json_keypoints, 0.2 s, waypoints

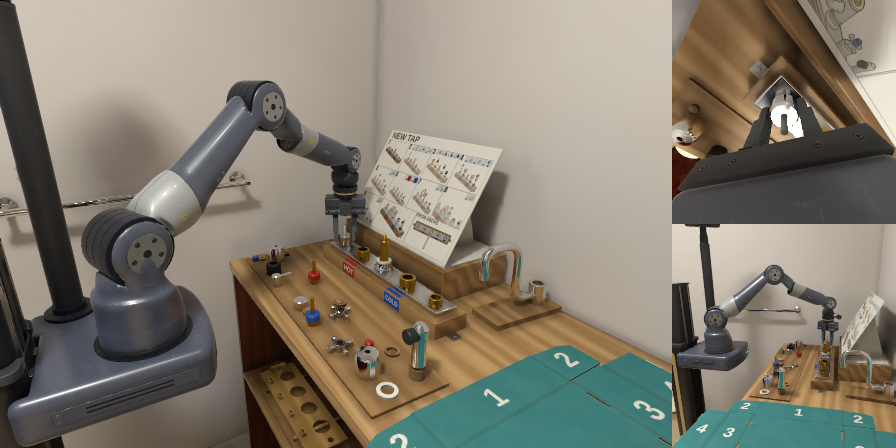R 615 233 74, 0 0 -100, 89 -46 0, 38. Base. Camera 51 -730 510, 46 82 -34, 87 -49 -1
{"arm": {"points": [614.7, 232.7, 194.3, 589.0, 246.6, 74.4, 640.2, 219.8, 74.2]}, "base": [0.0, 0.0, 0.000]}

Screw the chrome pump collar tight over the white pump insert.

{"arm": {"points": [615.3, 231.6, 194.2, 609.2, 240.3, 74.2, 621.4, 223.8, 74.2]}, "base": [-0.1, 0.0, 0.000]}
